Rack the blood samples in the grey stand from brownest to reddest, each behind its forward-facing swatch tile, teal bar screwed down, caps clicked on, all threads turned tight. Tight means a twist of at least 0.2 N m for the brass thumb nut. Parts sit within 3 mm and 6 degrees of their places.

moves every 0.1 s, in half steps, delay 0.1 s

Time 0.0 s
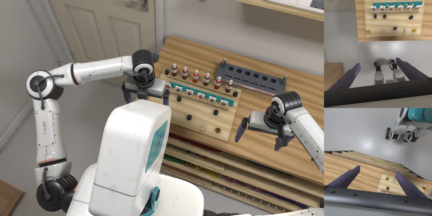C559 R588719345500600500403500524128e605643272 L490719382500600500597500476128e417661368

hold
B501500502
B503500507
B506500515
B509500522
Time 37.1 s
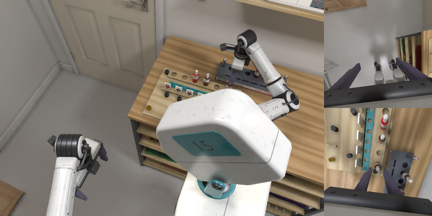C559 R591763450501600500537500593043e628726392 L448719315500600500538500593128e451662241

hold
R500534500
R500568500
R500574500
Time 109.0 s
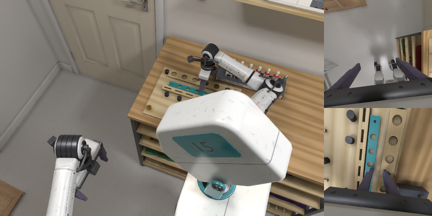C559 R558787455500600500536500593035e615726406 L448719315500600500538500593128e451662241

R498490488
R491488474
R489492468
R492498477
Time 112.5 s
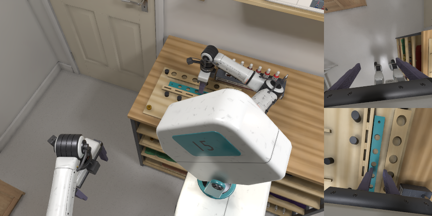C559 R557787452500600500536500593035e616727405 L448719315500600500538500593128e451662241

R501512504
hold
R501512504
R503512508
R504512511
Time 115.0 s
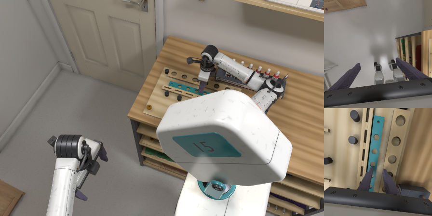C559 R557787453500600501535499594035e615727406 L448719315500600500538500593128e451662241

R505512515
R507512519
R508512516
R506510513
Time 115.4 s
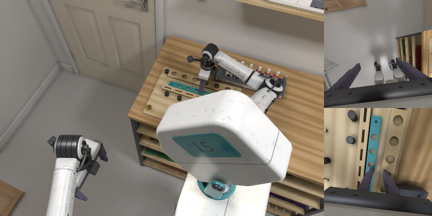C559 R558787455500600500535500594035e615726407 L448719315500600500538500593128e451662241

R503500501
R498490488
R491488474
R489492468
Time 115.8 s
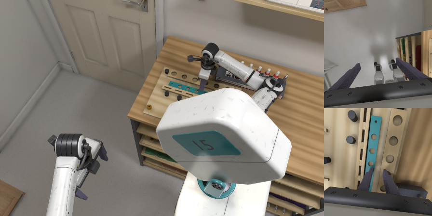C559 R557786453500600500535500594035e616726406 L448719315500600500538500593128e451662241

R493498479
hold
R500502500
hold
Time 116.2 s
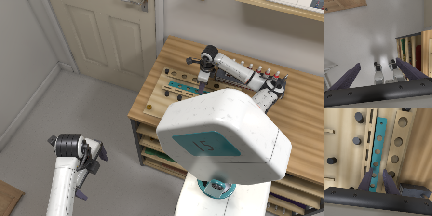C559 R556786451500600500535500594035e616727405 L448719315500600500538500593128e451662241

R499500498
R497500491
R495500485
R496500489
hold
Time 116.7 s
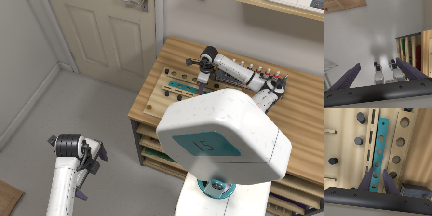C559 R556786448500600500535500594035e616727405 L448719315500600500538500593128e451662241

hold
hold
R505502513
R509504526
R509510525
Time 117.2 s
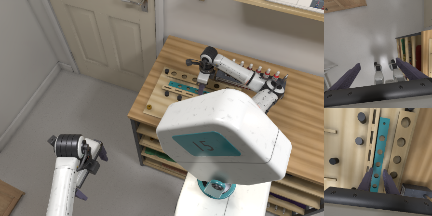C559 R556786450500600500535500594035e616727405 L448719315500600500538500593128e451662241

R505514515
R503512508
R502512506
hold
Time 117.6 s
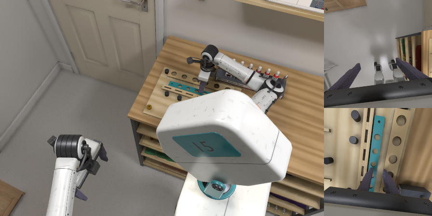C559 R557787453500600500535500594035e615727406 L448719315500600500538500593128e451662241

hold
R503512509
R505512513
R506512517
R506512517
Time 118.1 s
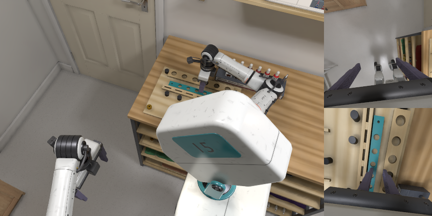C559 R557787454500600500535500594035e615726406 L448719315500600500538500593128e451662241

R507512514
R506510513
R503500501
R495490487
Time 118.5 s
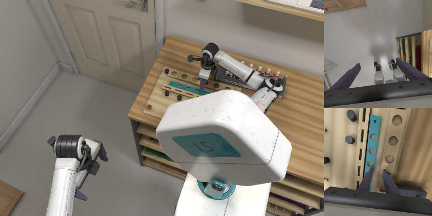C559 R558787456500600500535500594035e615726407 L448719315500600500538500593128e451662241

R491488474
R489492468
R493500479
hold
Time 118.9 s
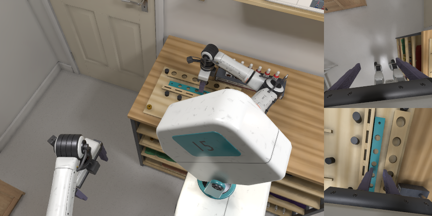C559 R556786451500600500535500594035e616727405 L448719315500600500538500593128e451662241

R500500500
hold
R499500498
R497500491
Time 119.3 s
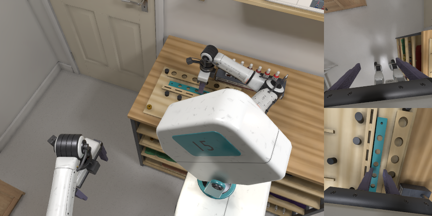C559 R556786451500600500535500594035e616727405 L448719315500600500538500593128e451662241

R495500485
hold
hold
hold
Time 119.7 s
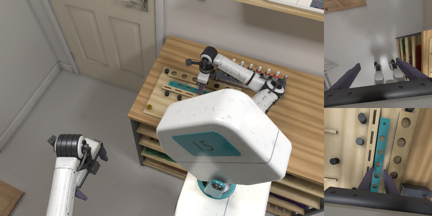C559 R556786449500600500535500594035e616727405 L448719315500600500538500593128e451662241

R499504498
R499508498
R500512500
R500514500
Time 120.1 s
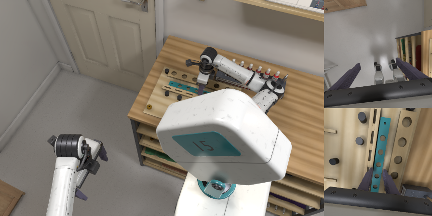C559 R556787448500600500535500594035e616727405 L448719315500600500538500593128e451662241

R500510500
hold
hold
R500504500
R500498500
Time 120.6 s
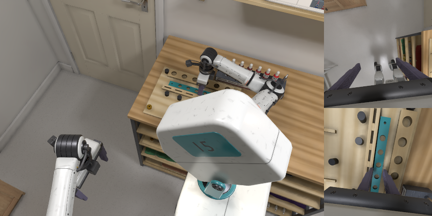C559 R556787448500600500535500594035e616727405 L448719315500600500538500593128e451662241

R500492500
R500490500
R500492500
hold
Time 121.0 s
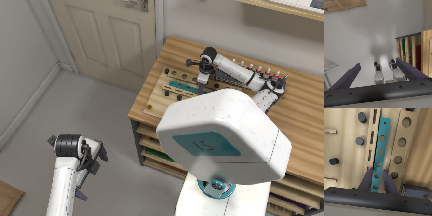C559 R556786448500600500535500594035e616727405 L448719315500600500538500593128e451662241

hold
hold
R505502515
R509506526
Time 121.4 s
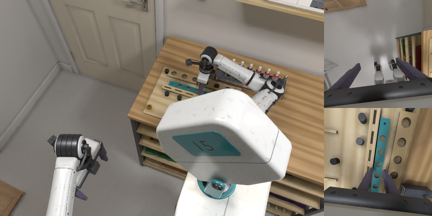C559 R556786450500600500535500594035e616727405 L448719315500600500538500593128e451662241

R509510525
R506514517
R503512508
R501512504
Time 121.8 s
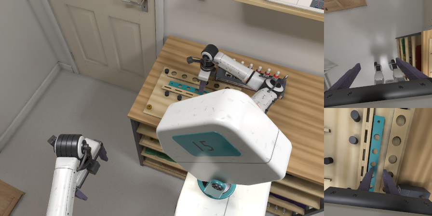C559 R557787453500600500535500594035e615726406 L448719315500600500538500593128e451662241

hold
hold
R503512509
R505510515
R503500508
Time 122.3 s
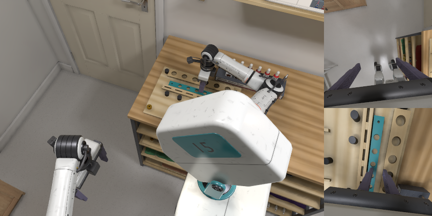C559 R558787454500600500535500594035e615726406 L448719315500600500538500593128e451662241

R497490492
R492488477
R489492470
R493500481
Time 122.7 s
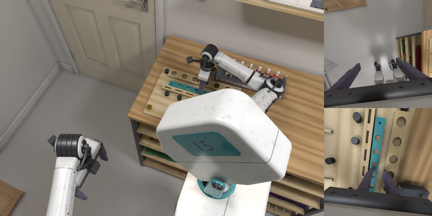C559 R557786451500600500535500594035e616726406 L448719315500600500538500593128e451662241

R498502494
hold
hold
R505508515
R510516528
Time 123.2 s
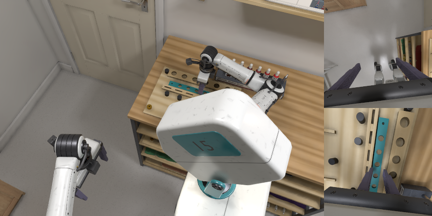C559 R556786450500600500535500594035e616727405 L448719315500600500538500593128e451662241

R507514521
R505510507
R503512501
R503512501
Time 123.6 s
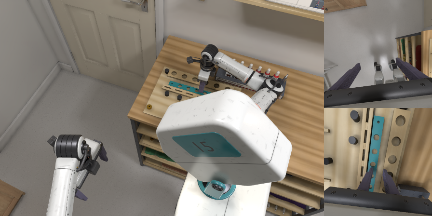C559 R557787453500600500535500594035e615726406 L448719315500600500538500593128e451662241

R504512505
R505512509
R506512513
R507512514
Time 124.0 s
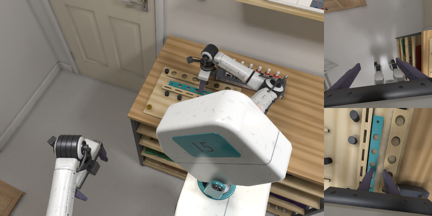C559 R557787454500600500535500594035e615726406 L448719315500600500538500593128e451662241

R507512514
R506510513
R503500501
R498490488
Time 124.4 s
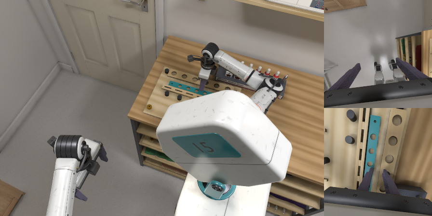C559 R558787456500600500535500594035e615726407 L448719315500600500538500593128e451662241

R491488474
R487492469
R493498479
hold
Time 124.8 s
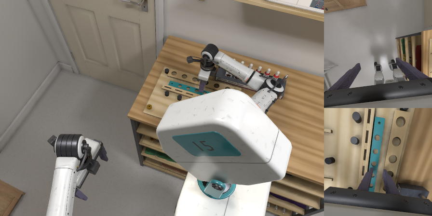C559 R556786451500600500535500594035e616726406 L448719315500600500538500593128e451662241

hold
hold
R495500491
R492500484
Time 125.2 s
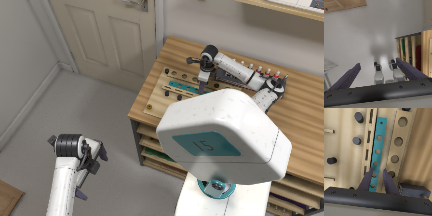C559 R557786451500600500535500594035e616726405 L448719315500600500538500593128e451662241

R495500487
hold
hold
hold
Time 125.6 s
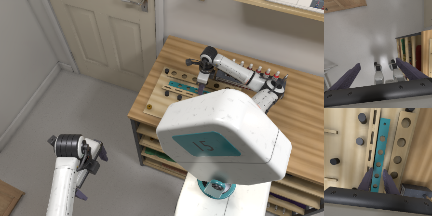C559 R556786449500600500535500594035e616727405 L448719315500600500538500593128e451662241

R505504515
R510506528
R509510525
R505512515
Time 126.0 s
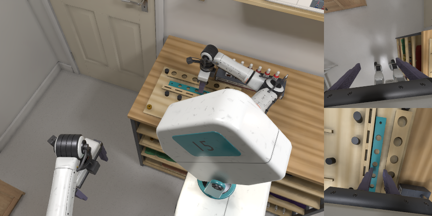C559 R557787453500600500535500594035e616726406 L448719315500600500538500593128e451662241

R503512508
R502512506
hold
hold
R503512509
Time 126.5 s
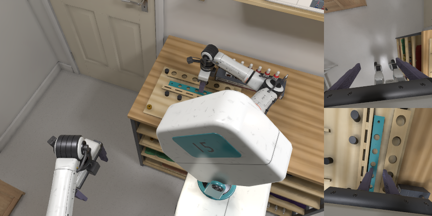C559 R557787453500600500535500594034e615726406 L448719315500600500538500593128e451662241

R505512513
R506512517
R507512514
R507512514
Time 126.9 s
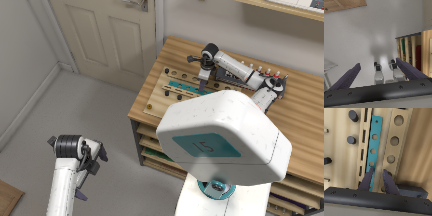C559 R558787456500600500535500594035e615726407 L448719315500600500538500593128e451662241

R506510513
R503500501
R498490488
R491488474
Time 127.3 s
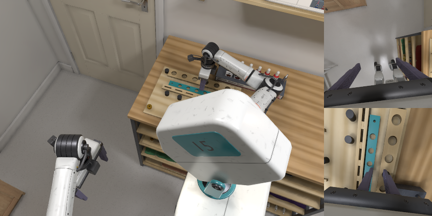C559 R558787456500600500535500594035e615726407 L448719315500600500538500593128e451662241

R488492466
R492498477
hold
R500502500
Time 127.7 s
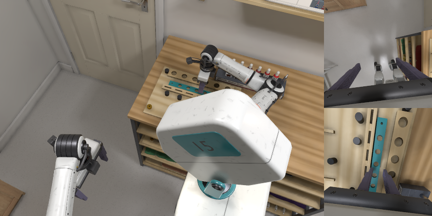C559 R556786451500600500535500594035e616726406 L448719315500600500538500593128e451662241

hold
R499500498
R497500492
R495500487
R497500491
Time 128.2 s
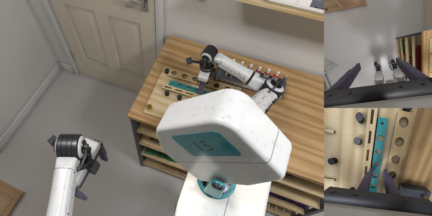C559 R556786450500600500535500594035e616727405 L448719315500600500538500593128e451662241

hold
hold
R500504500
R500508500
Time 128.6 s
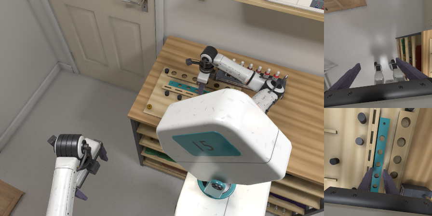C559 R556786449500600500535500594035e616727405 L448719315500600500538500593128e451662241

R500512500
R500514500
hold
R500508500
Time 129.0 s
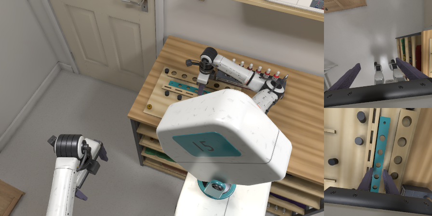C559 R556787449500600500535500594035e616727405 L448719315500600500538500593128e451662241

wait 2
R500504500
R500498500
R500492500
R500490500
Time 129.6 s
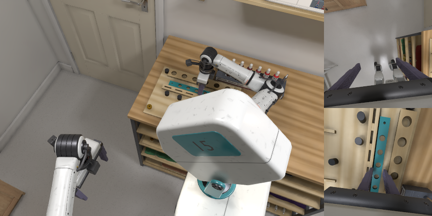C559 R556787449500600500535500594035e616727405 L448719315500600500538500593128e451662241

R500492500
hold
hold
hold
R505502513
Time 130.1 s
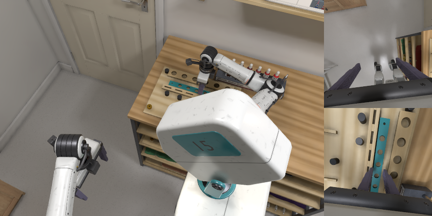C559 R556786449500600500535500594035e616727405 L448719315500600500538500593128e451662241

R509506526
R509510525
R505514515
R503512508
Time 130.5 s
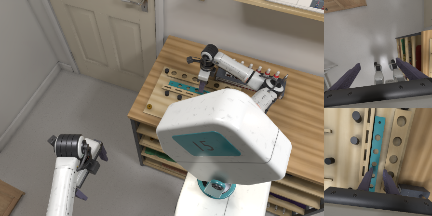C559 R557787453500600500535500594035e615726406 L448719315500600500538500593128e451662241

R501512504
hold
R501512504
R503512509
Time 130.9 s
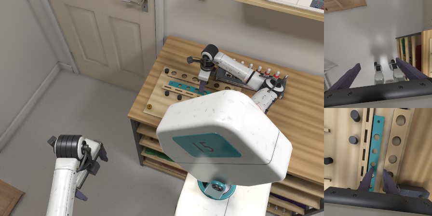C559 R557787454500600500535500594035e615726406 L448719315500600500538500593128e451662241

R505510515
R503500509
R498490494
R492488477
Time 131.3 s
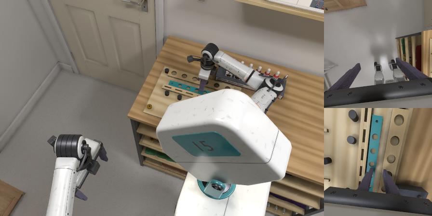C559 R558787454500600500535500594035e615726407 L448719316500600500538500593128e451662241

R490492472
R493498481
hold
hold
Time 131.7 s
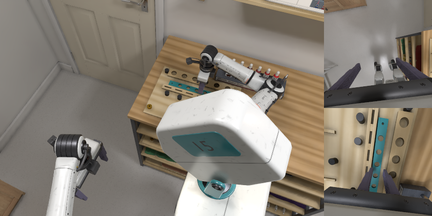C559 R556786450500600500535500594035e616726406 L448719315500600500538500593128e451662241

hold
R499502496500500500472
R498502494
R497502492
R497502492
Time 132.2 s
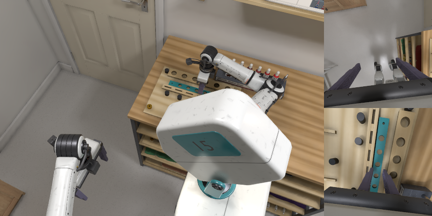C559 R556786450500600500535500594012e616727405 L448719315500600500538500593128e451662241

hold
R500502500
R500508500
R500512500
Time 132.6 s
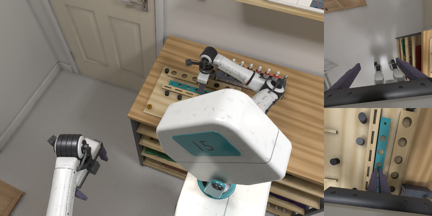C559 R556786449500600500535500594005e616727405 L448719315500600500538500593128e451662241

R500512500
R500510500
hold
hold
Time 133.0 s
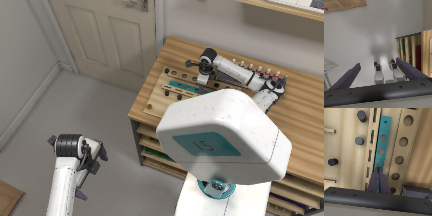C559 R556788449500600500535500594005e616727405 L448719315500600500538500593128e451662241

R501504504
R503504509
R505504513
R504502511
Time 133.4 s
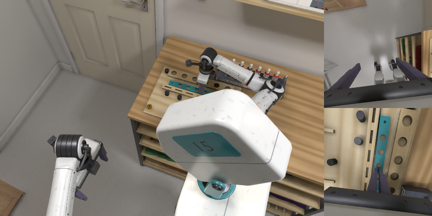C559 R556788450500600500535500594005e616727405 L448719315500600500538500593128e451662241

R502496506
R501488502500500500530
R500486500
R500490500
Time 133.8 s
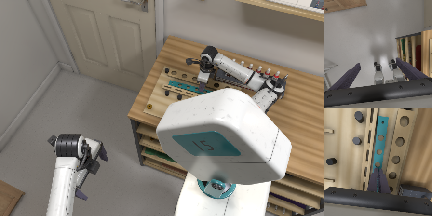C559 R556787451500600500535500594005e616727405 L448719315500600500538500593128e451662241

R500496500
hold
hold
R497502499500500500473
R493502498
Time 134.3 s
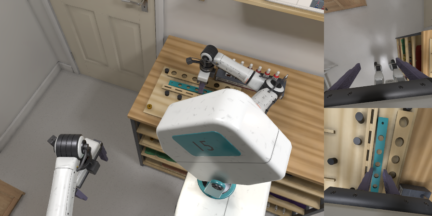C559 R556786451500600500535500594035e616726406 L448719315500600500538500593128e451662241

R491502499
R491502499
R495506498
R497512499
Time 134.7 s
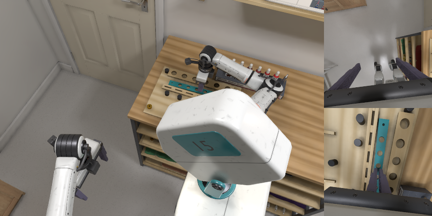C559 R555787451500600500535500594006e615726406 L448719315500600500538500593128e451662241

R500512500
R500510500
hold
hold
